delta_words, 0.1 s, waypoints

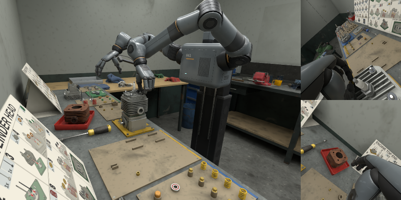R -237 147 990, 2 100 1, -83 2 -56, 96, tips 17 -21 118, 30 113 120, 6 114 121, -19 114 117. L -25 202 753, 0 100 1, -56 0 83, 0, tips 18 -35 106, 25 -57 108, 6 -43 71, -13 -40 64. Base. Camera 379, 1 29 96, 100 -4 0

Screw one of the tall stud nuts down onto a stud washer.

R right 0 tipaway 0t500500500i500500500m500500500r500500500 L near 2 cw 31t500498499i500505498m500500495r500500495 B500500500
